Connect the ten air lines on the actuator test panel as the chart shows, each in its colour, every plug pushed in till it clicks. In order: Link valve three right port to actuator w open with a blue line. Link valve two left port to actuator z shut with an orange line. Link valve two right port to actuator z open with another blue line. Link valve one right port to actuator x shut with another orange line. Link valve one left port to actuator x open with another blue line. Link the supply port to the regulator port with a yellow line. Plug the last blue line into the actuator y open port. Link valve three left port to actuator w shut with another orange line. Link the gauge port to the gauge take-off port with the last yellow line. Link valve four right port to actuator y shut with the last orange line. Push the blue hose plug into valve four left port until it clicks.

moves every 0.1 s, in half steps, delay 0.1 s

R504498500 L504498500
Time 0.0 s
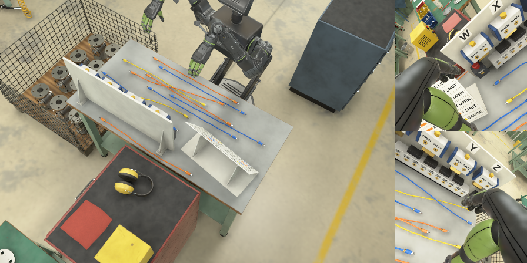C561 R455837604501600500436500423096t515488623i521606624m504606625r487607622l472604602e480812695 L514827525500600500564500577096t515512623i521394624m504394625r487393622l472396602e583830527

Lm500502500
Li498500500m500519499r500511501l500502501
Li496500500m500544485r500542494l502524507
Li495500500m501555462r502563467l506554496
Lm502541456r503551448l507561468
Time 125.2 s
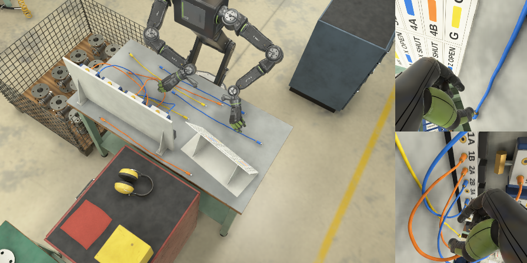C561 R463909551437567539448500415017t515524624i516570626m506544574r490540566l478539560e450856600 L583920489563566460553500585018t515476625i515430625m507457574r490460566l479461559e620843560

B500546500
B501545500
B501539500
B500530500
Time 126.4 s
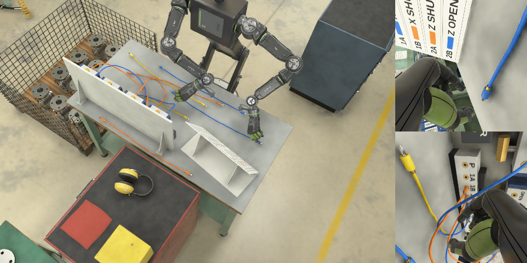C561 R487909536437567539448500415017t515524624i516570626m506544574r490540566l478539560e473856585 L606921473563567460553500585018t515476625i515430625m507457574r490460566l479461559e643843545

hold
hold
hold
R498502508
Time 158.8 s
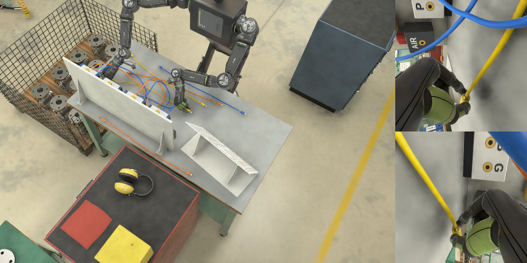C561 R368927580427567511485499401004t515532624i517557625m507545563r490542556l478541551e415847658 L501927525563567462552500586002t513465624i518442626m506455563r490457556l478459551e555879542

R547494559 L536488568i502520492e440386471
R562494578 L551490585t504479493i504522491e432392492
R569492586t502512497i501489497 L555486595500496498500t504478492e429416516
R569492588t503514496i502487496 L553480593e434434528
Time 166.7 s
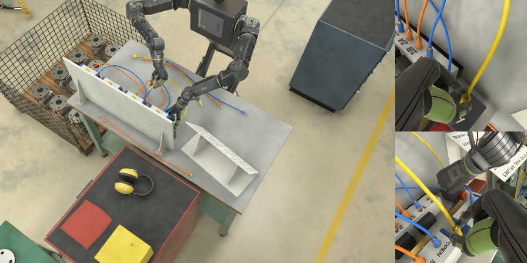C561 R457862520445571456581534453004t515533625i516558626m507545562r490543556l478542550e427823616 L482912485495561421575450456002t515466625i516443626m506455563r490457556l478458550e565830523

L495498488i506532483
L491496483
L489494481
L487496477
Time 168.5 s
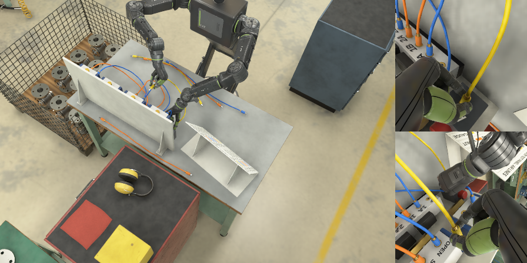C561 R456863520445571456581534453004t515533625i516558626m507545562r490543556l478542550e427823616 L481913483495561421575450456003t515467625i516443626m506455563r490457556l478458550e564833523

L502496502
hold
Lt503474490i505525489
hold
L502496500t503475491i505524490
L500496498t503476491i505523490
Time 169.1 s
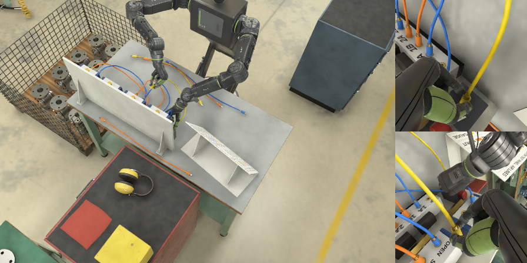C561 R456862520445571456581534453004t515533625i516558626m507545562r490543556l478542550e427823616 L481912483495561421575450456003t515467625i516443626m506455563r490457556l478458550e565833523

L498498496t502484494i503516493m500500502r500501502l500501501
L498498496t501498498i501500498m500501504r500502506l501501504
Lt500508499i499489499m500501509r500503507l501502506
L500494500t500509500i499488500m500501505r500501507l501503508
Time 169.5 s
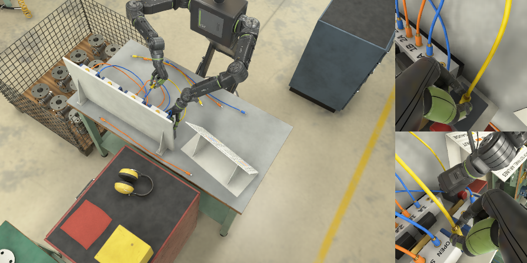C561 R457862520445571456581534453004t515533625i516558626m507545562r490543556l478542550e427823616 L481912483495561421575450456003t515467624i516442625m506455565r490459558l478458551e565834523

L505486514504502498500t500510500i499488500l500502507
L512476533506506496500t500504500i500495500m500500502r500499503l500502505
L523460555508508494500t500501500i500499500r500500502l500500504
L534452572508510494500i500501500
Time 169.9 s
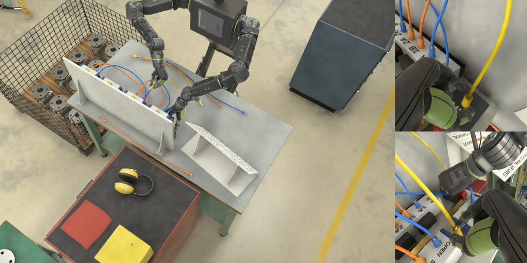C561 R456863520445571456581534453004t515533625i516558626m507545562r490543556l478542550e427823616 L482910486493563422574450454019t515477624i515429625m507456570r490460565l479461560e566831523

Rt500510496 L547452583m500500502e548456495
R502498502 L557458585502502498500i500501500e552458497
R500508496 L565470586l500500499e554474497
R497522490 L565482584502496500500m500500501l500500498e552488497
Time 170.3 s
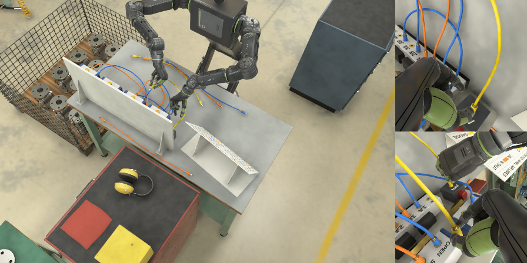C561 R456862520445571456581534453004t515533624i516558626m507545562r490543556l478542550e427823616 L490901502491565425570450449018t515476624i515430625m507456573r490460567l479461562e577822522

R495546480 L562488572502488506500e544500498
R494568470 L557494557501480512500l500500498
R498586466498500502500 L554496533501474516500
R504594466t502511497i502490497 L554498509499470520500
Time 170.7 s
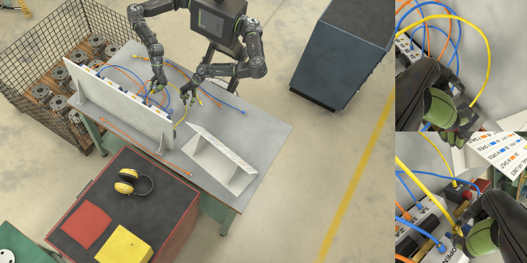C561 R455872516445571457581534453004t514533624i516558626m507545562r490543556l478542550e429828613 L504898517494565424576454454018t515476624i515430625m507456574r490460566l479461560e588822521

R512600469t502513497i502488496e524550469 L552498495499468522500
R518602473t502515496i502485495e528548468 L551496487501470522500
R527598480t502517495i502483494 L549494481501470520500
R537592486t503518494i504481493 L547494477499468520500
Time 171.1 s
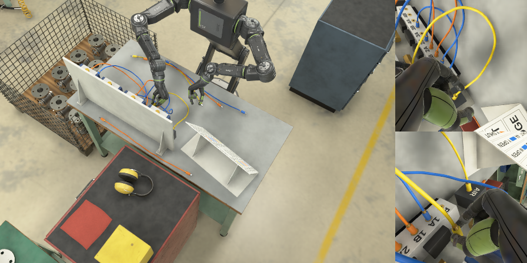C561 R457894508444571456581534452003t514533624i516558626m507545562r490543556l478542550e433839607 L515898517501565424591467473018t515476624i515430625m507456574r490460566l479461560e601829522

R545576491t503520493i504479492 L547498477499468522500
R549556491498500502500 L545498477499468522500
R539530488 L546500475499470522500
R523512487t504514496i496485494 L545502477499470522500e543514516
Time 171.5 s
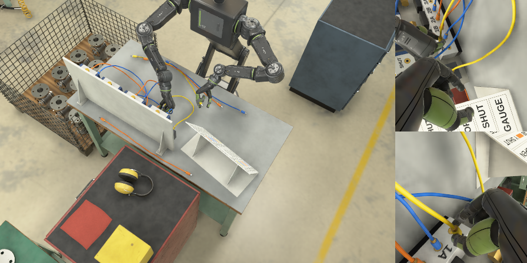C561 R466910505444570456581534452001t512534624i523556626m507545562r490543556l478542550e440848601 L526898511508565425598482496018t515476624i515430625m507456574r490460566l479461560e613835525

R508502492t505508498i494491496 L543508478499472520500e533514516
R500498498i495490496 L535510482499474516500
Rt505510498 L525510489499482510500
Ri501488496 L514506497500490506500
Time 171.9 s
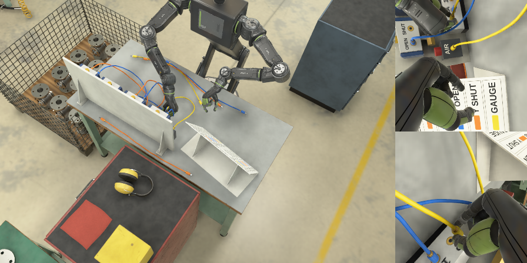C561 R469913503444570456580534452003t512533624i517557626m507545562r490543556l478542550e443850599 L535900506514567427599497517018t515476624i515430625m507456574r490460566l479461560e621838528

L506502500
hold
L500498502498500500500
hold
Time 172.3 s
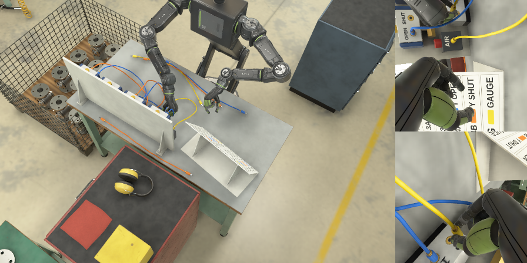C561 R469912502444570456581534452004t513532625i516557626m507545562r490543556l478542550e443850599 L537901505516567428598500521018t515476624i515430625m507456574r490460566l479461560e623840529

hold
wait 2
L498498504
L496498504
L496498504
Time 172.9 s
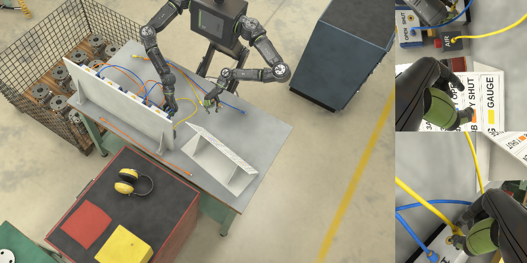C561 R469912502444570456581534452004t513532625i516557626m507545562r490543556l478542550e443850599 L537901505516567427598500521018t515476624i515430625m507456574r490460566l479461560e623840529

hold
hold
hold
R496508502500504498500
R492516500500508498500t503514496i502486495
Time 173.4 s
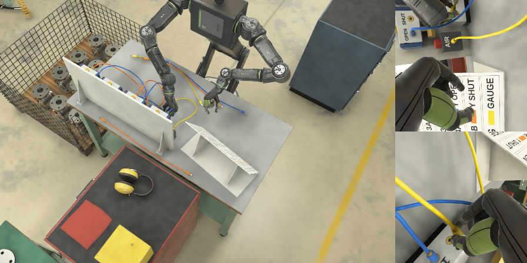C561 R469912502444570456581534452004t513532625i516557626m507545562r490543556l478542550e443850599 L537901505516567427598500521018t515476624i515430625m507456574r490460566l479461560e622840529

R488524495502512498500t503515496i502485495e519508489
R486526493502514498500
R486522493502512498500
R490514493502508500500
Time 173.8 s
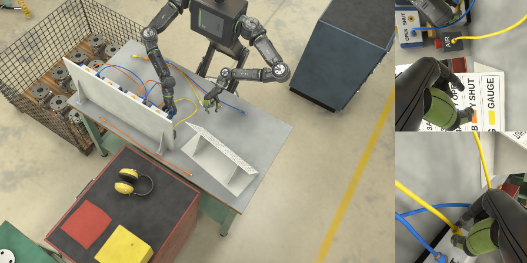C561 R467917501442571461577534446004t513532625i516557626m507545562r490543556l478542550e446852597 L537901505515567427598500521018t515476624i515430625m507456574r490460566l479461560e622839529

R490500491 L500496504
R490498491
R492498494
R494498496
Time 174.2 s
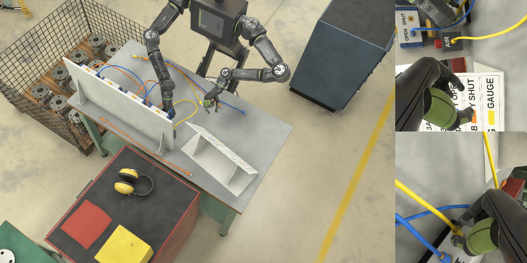C561 R465919499440572464575534443004t513532625i516556626m507545562r490543556l478542550e449853596 L537901505516567427598500521018t515476624i515430625m507456574r490460566l479461560e622839529

R496498498
hold
Rt503517495i503483494
Rt503520493i503481492
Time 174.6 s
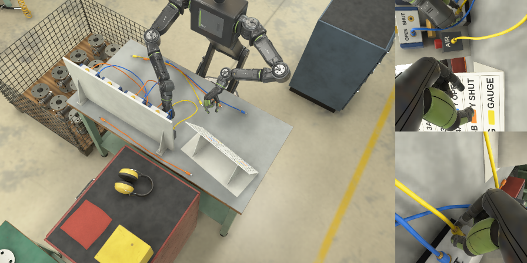C561 R464919498441572464575534444004t513532625i516557626m507545562r490543556l478542550e450854595 L537901505516567427598500521018t515476624i515430625m507456574r490460566l479461560e622839529

Rt504525491i504476490
R496498500496498504500t504524491i504477490
R496498498492496506500t505527490i505474489
R492498494494498506500t505530488i505471486
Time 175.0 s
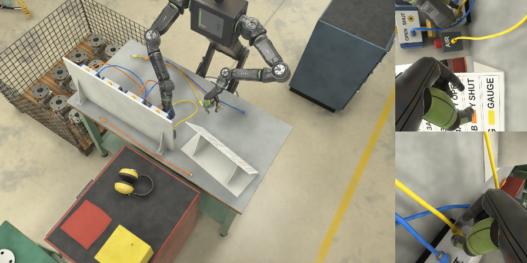C561 R464919498440571463575534444003t513533625i517556626m507545562r490543556l478542550e449854595 L537901505516567427598500521018t515476624i515430625m507456574r490460566l479461560e622839529

R489498487t505532486i504469483
R487498483t506534485i506467482
R485496483498500500500
R485498487
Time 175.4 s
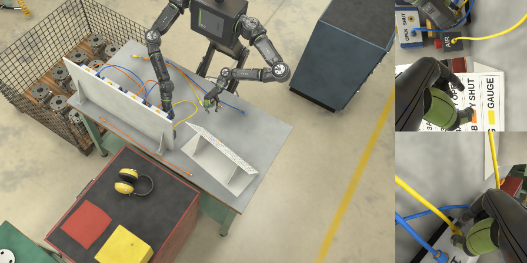C561 R463919496439569461575534443003t514532625i517555626m507545562r490543556l478542550e451854595 L537901506516567427598500521018t515476624i515430625m507456574r490460566l479461560e622839529

hold
hold
hold
R494498502t504533486i505470485
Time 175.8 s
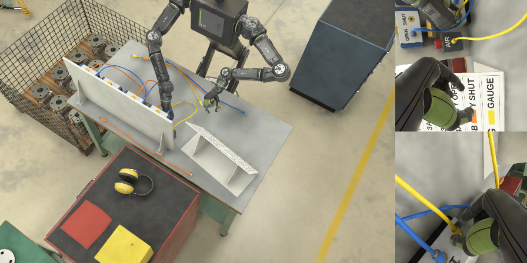C561 R463919495439569460575534443003t514532625i517555626m507545562r490543556l478542550e452855594 L537901506515567427598500521018t515476624i515430625m507456574r490460566l479461560e622839529

R499498510t504532487i505472486
R499498510t504530488
Ri505472487
Rt505528489i505473487
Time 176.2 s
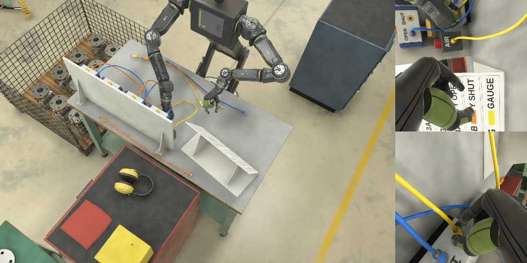C561 R463919496439569460575534443003t513533625i516556626m507545562r490543556l478542550e450854595 L536901505516567427598500521018t515476624i515430625m507456574r490460566l479461560e622839529

Rt505525491i505476489
Rt504517495i503483494
R498498502r499500500 L500498504
R498498500t504518495 L502500504
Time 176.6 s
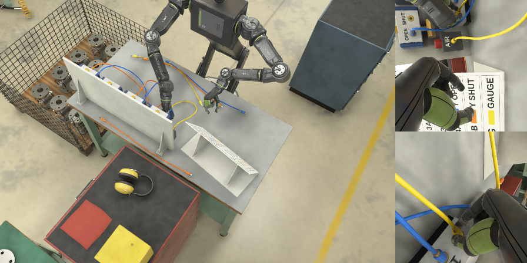C561 R463919496439568460575534443003t512533625i516557627m507545562r490543556l478542550e450854595 L537901505516567427598500521018t515476624i515430625m507456574r490460566l479461560e622839529

R496498500t503512496i501489495m500499503r500499502l500499501 L506502506500498500500
R496498498t502500498i499502498m500498507r500499503l501498505 L508504506
Rt502492499i498512499m499500508r500498508l501498507 L512506507500496500500
R500494502500498500500t502491500i499512499m499500508r500499506 L514508507500492500500
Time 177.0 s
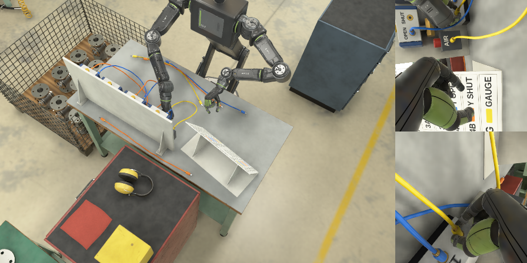C561 R462919495439569460575534443004t514532624i516559626m507544567r490542558l478540553e450854595 L538902506516567427597500522018t515476624i515430625m507456574r490460566l479461560e622840529

R513484517500494500500t501491501i499512500r500499504 L516508509500490500500
R522472531502490500500t500497500i499508499m500499503r500500503l500500502 L517508511500490500500
R517460545502488498500i499504500e459470524 L521510511500488500500
R505448550502488496500i499500500r500500502 L523510511500488500500
